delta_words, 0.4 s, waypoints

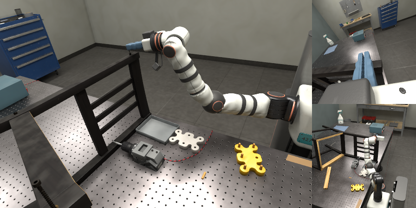R -128 264 799, -88 19 44, 45 5 89, 3. Camera 627, -5 56 82, 100 10 0

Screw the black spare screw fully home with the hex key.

R left 4 down 5 near 3 tipaway 2 cw 21 tipright 3 close 3
